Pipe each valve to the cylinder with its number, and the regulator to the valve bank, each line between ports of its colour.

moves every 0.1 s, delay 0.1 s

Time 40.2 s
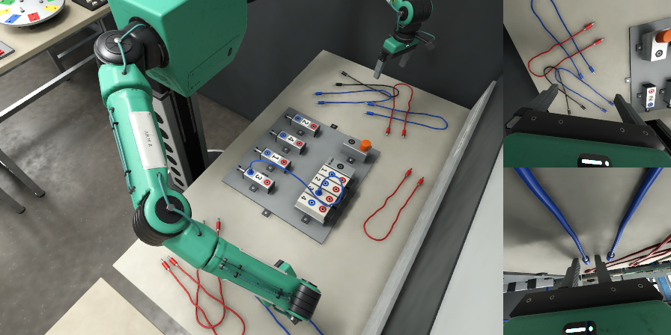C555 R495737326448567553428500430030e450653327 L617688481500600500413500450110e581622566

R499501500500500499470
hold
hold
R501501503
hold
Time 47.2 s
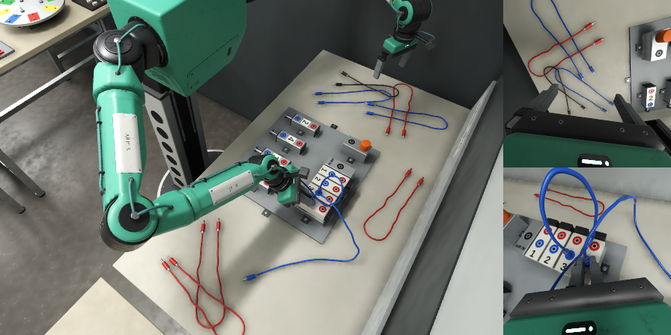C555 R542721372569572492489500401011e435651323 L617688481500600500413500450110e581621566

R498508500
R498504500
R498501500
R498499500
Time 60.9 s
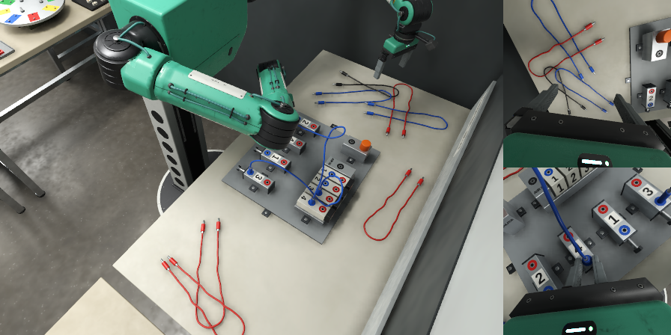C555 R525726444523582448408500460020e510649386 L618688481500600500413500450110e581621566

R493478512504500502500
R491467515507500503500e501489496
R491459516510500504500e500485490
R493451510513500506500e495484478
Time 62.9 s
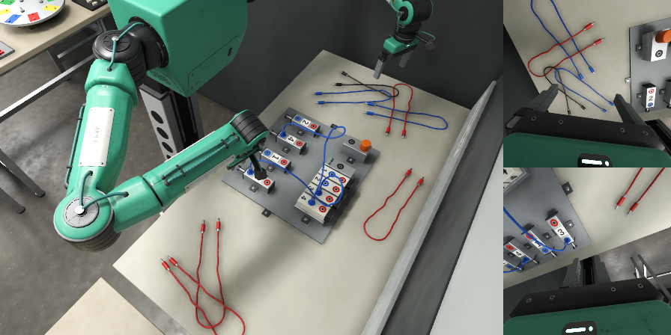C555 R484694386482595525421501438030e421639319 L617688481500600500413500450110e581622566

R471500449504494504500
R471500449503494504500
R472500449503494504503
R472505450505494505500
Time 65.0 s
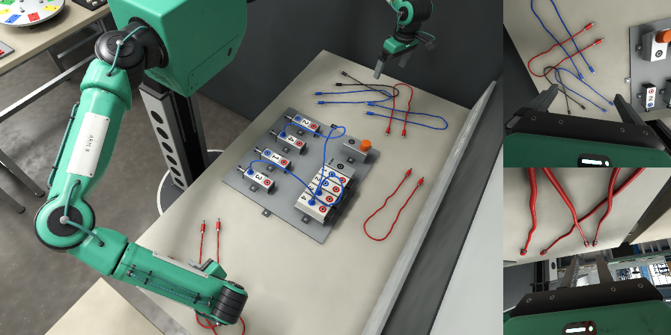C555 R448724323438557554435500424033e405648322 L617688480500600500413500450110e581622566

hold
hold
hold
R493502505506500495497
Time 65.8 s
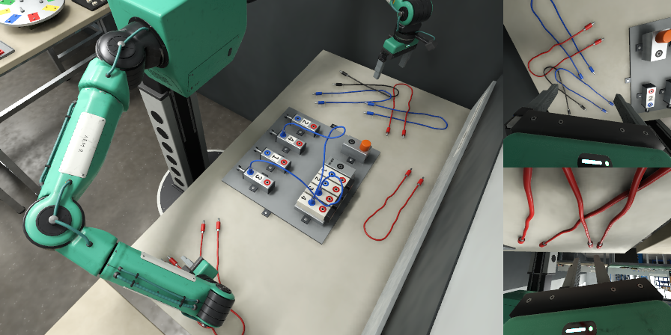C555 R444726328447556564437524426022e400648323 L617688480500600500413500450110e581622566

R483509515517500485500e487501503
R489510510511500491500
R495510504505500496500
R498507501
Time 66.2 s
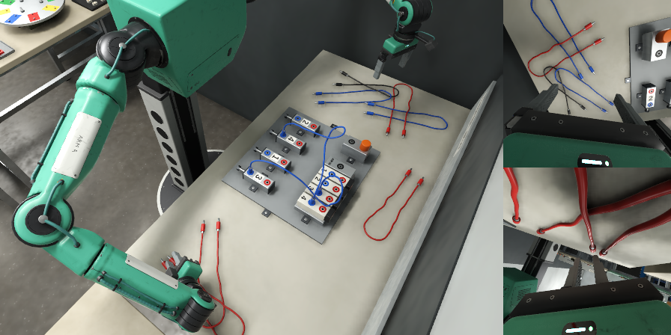C555 R438730333456550575444550434022e393649324 L617688480500600500413500450110e581622566

R499503500
R499501500
R498500499
R498501499498500502500
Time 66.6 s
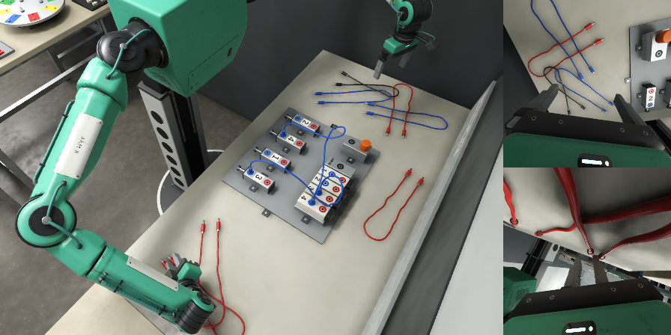C555 R437732333456549575444550434022e394650324 L617688480500600500413500450110e581622566

R499503499495500504500
R500504501490500507500
R500504502487500510500
R501504503486500512500
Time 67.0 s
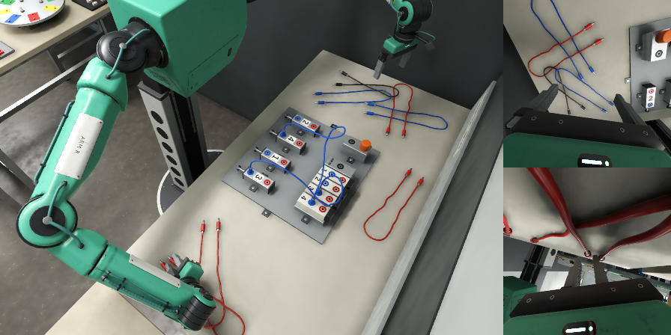C555 R437734333452553570440539430022e394650324 L617688480500600500413500450110e581622566

R501504503486500512500
R500504502486500511500
R500503502487500511500
R500503501490500509500
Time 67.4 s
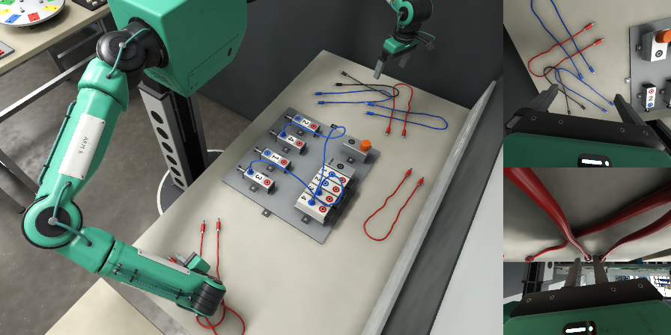C555 R438736333442557558436513424022e397650324 L617688480500600500413500450110e581622566

R500502501492500506500
R500502501
hold
R499501500500500500500
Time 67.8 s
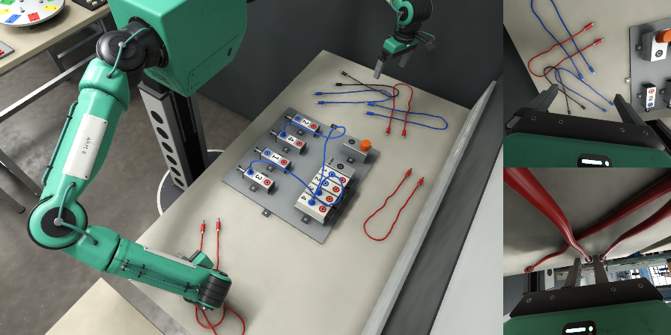C555 R438736334437557553435500424022e399651323 L617688481500600500413500450110e581622566

hold
hold
R499501500500500499478
hold
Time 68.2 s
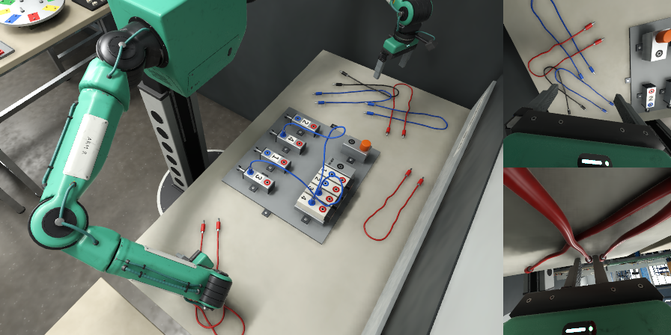C555 R438736334437557553436500424022e399651323 L617688481500600500413500450110e581622566

hold
hold
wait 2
R499490501
R502478502499499498500
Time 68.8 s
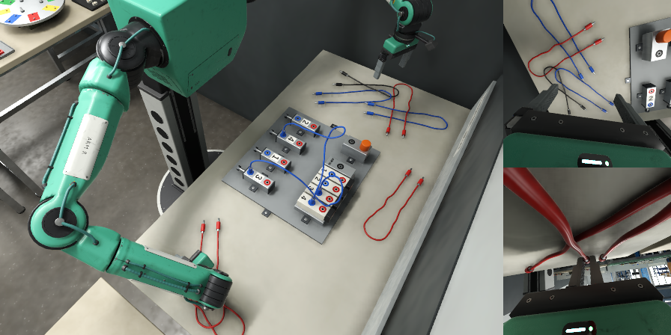C555 R438736334437557553436500424011e399651323 L617688481500600500413500450110e581622566

R515469506496494494500e497484497
R528466512493489489500
R538466516491485486500
R541469517491484485500
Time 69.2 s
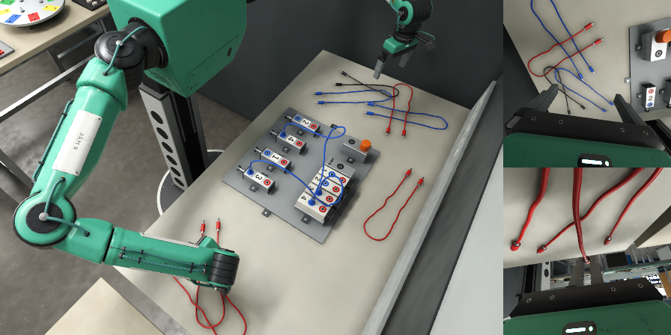C555 R447723337439568541445500417011e397645322 L617688480500600500413500450110e581622566

R546472517492484483500
R548476517493484482500
R551480518494483481500
R553483519495483481500e529495496
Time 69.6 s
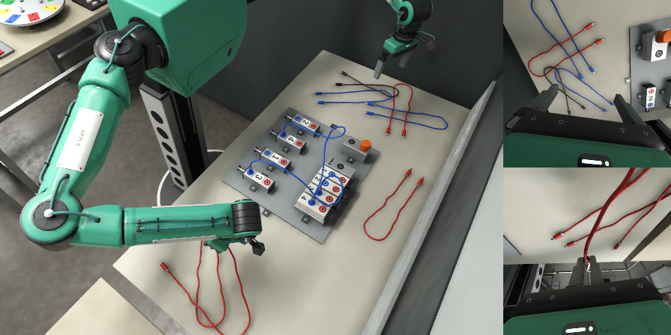C555 R467712344452586517467500406011e403642321 L617688480500600500413500450110e581622566

R554485519496483481500
R555485519497483480500
R554486520498483480500
R555485521499483480500
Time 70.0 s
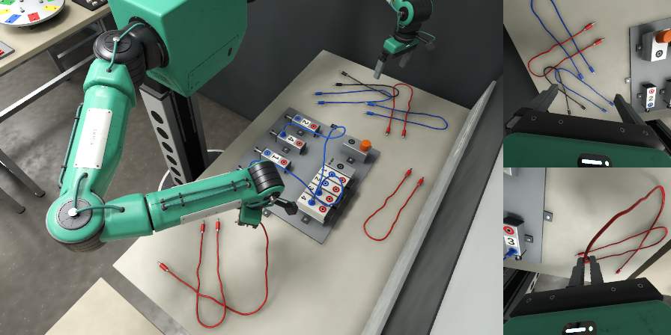C555 R488707350472596504489501401011e416641319 L617688480500600500413500450110e581622566

R555485521501483480500
R556484521503483479500e525499502
R554484521504483480500
R554484522504483480500
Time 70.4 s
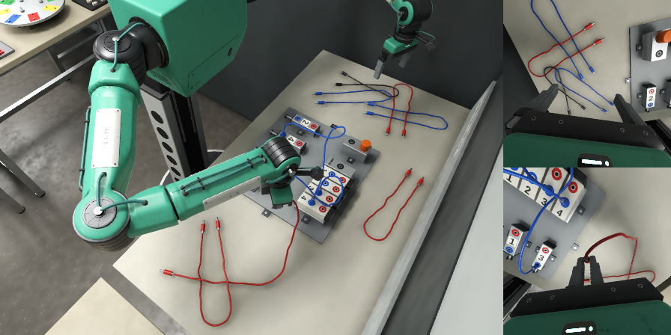C555 R516700360505600502518501402011e428641320 L617688481500600500413500450110e581622566

R555490523506483480500
R554498522508482480500
R551510520509482480500
R547521518510482480500
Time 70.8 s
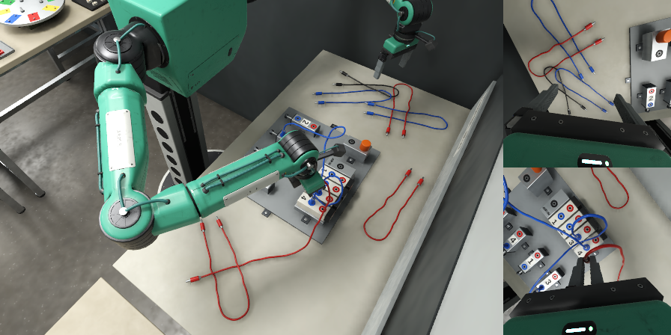C555 R540697369531594516544501410011e438645322 L617688481500600500413500450110e581622566

R538530514510485484500e511530511
R527534509508489488500e510527511
R514532504504494493500
R503526501
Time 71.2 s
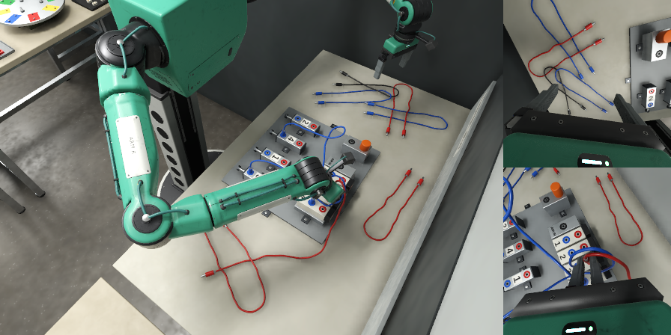C555 R555710375544583535562500421011e443657326 L618688481500600500413500450110e581622566

R499514500
R498505500
hold
hold
hold
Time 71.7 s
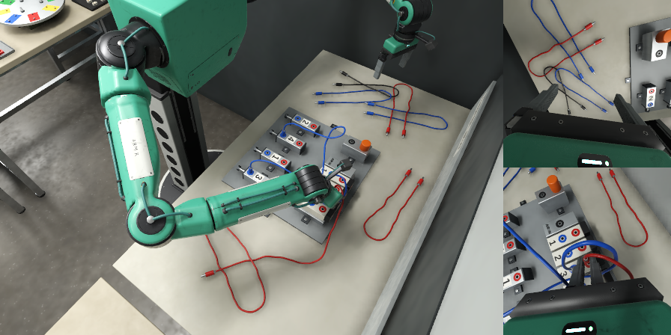C555 R556715375545582535562500422011e443661328 L617688481500600500413500450110e581622567

hold
R498499499
R497499499
hold
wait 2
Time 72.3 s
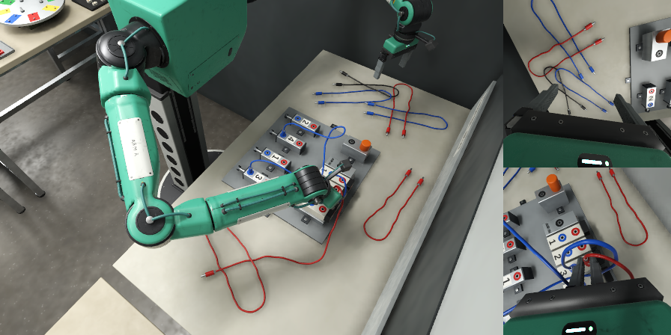C555 R555715375544582535562500421011e443661328 L617688481500600500413500450110e581622566

R498502499
R498504499
R498505499
R499504499
R499503500
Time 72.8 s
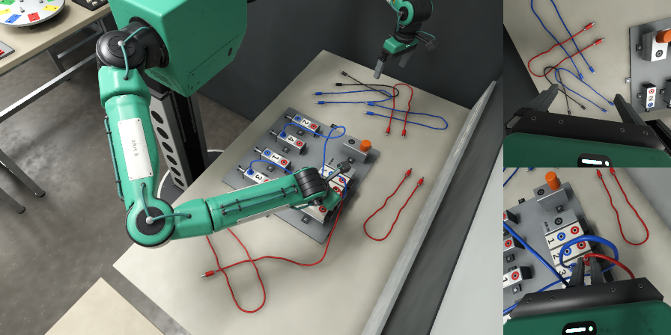C555 R555717375544582535562500422011e442662328 L617688481500600500413500450110e581622566

R499503500
R498503500
R498502500
hold
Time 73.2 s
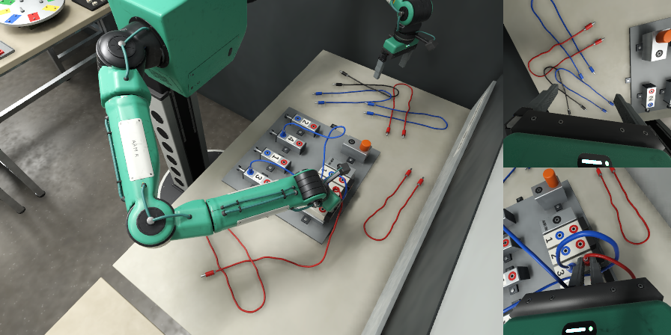C555 R555718375545582535562500421011e442662328 L617688481500600500413500450110e581622566

hold
R498502500
R498504500
hold
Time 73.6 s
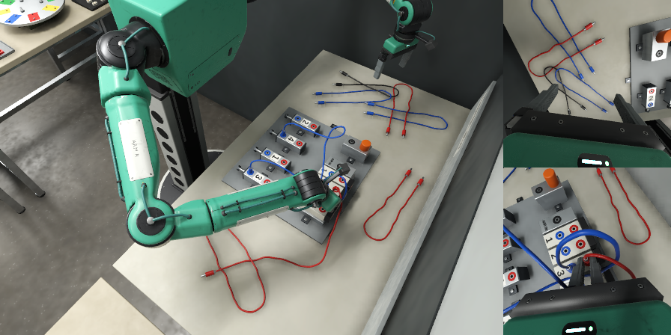C555 R555719375545582535562500421011e442663328 L617688481500600500413500450110e581622566

R498501499
hold
hold
R498504499500500500500
R498507499
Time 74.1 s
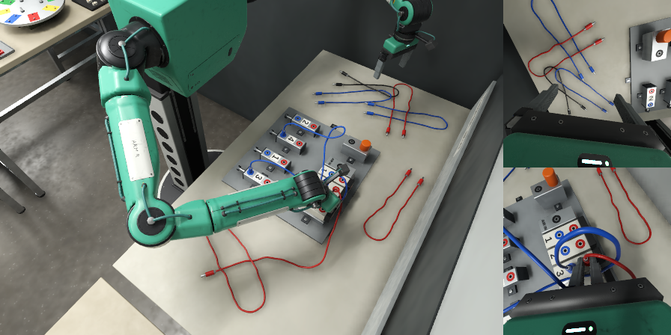C555 R555720375545582536562500421011e442663329 L617688481500600500413500450110e581622566

R498509499
R498510499499500501500
R499512500498500504500
R499512500497500505500
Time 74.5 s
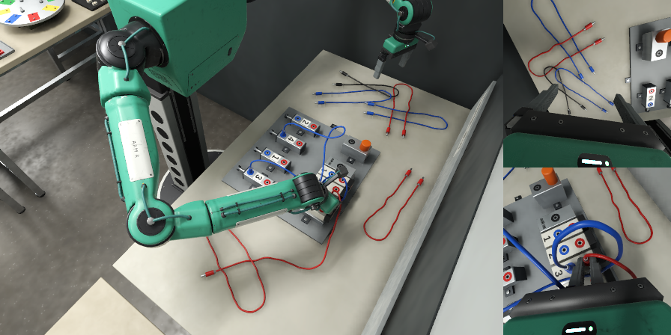C555 R555721375546581536562500422011e442664329 L617688481500600500413500450110e581622566

R498513499500500500500
R497513499504500496500
R497512499502500499500
R498512499497501504500
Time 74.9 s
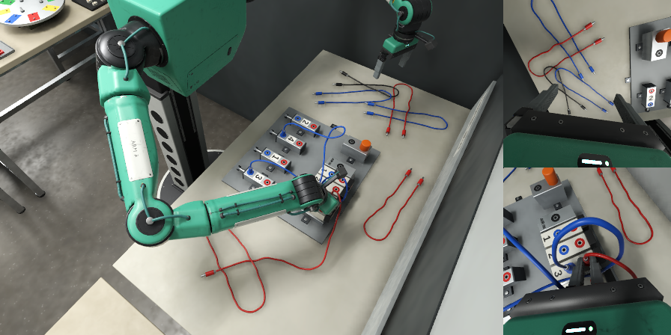C555 R555722375548579538562500422012e441666329 L617688481500600500413500450110e581622566

R498512499
R498512499498500504500
hold
hold
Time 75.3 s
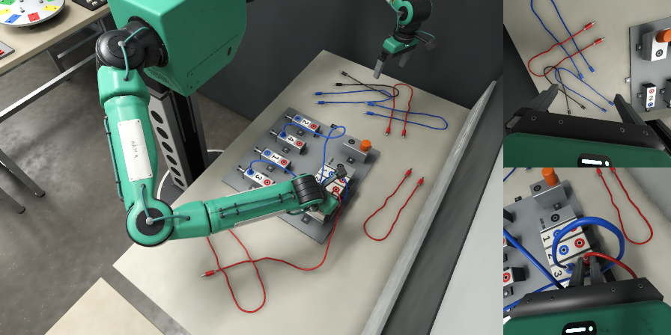C555 R555722375547580537562500422011e441665329 L617688481500600500413500450110e581622566

R498508499
R498504499
R498501499
R498498499e505494499
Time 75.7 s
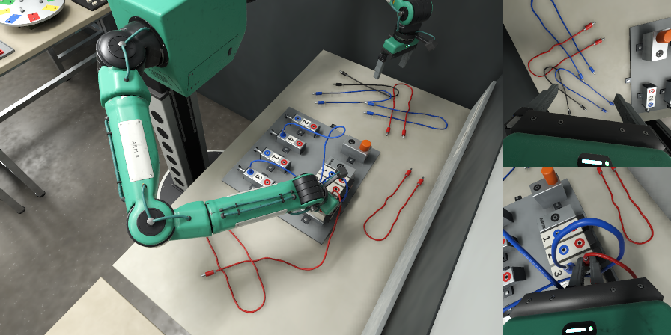C555 R555722375546581536562500422011e442665329 L618688481500600500413500450110e581622566

hold
hold
R498498499499500500510
R498498499499500500509
